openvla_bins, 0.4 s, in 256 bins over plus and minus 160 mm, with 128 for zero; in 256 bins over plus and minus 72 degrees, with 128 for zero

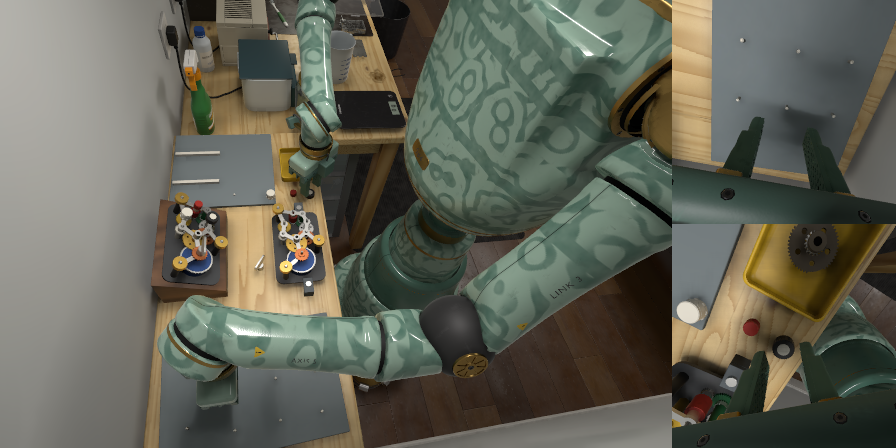R -60 -90 881, -13 55 83, 63 -60 50, 32. L -170 236 581, -12 54 83, 16 84 -52, 40. Base. Camera 731, 12 -54 -84

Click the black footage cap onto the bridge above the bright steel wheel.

126 135 139 128 128 128 75 128 128 128 128 128 128 93 128 128 128
